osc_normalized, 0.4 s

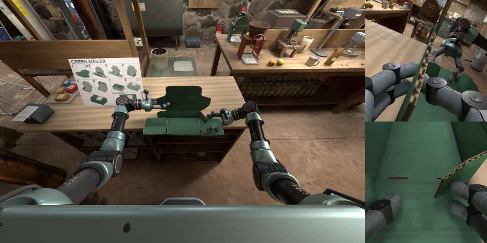R 556 -155 887, 5 82 -57, 100 0 9, 51, tips 0 -35 145, 12 34 146, -12 34 146. L 615 79 995, 13 -99 -11, -94 -16 31, 0, tips 0 -5 139, 12 -15 144, -12 -23 145. Base. Head 0 53. Camera 124 0 1485, 60 0 -80, 0 -100 0

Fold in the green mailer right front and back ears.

[0.056, 0.051, 0.013, 0.000, 0.000, 0.000, 0.18, 0.000, 0.000, 0.000, 0.000, 0.000, 0.000, 0.000, 0.000, 0.000, 0.000, 0.000, 0.000, 0.000, 0.000, 0.000, 1.00, 0.000, 0.000, 0.000, 0.000, 0.000, 0.000, 0.000, 0.000, 0.000, 0.000, 0.000, 0.000, 0.000, 0.000]
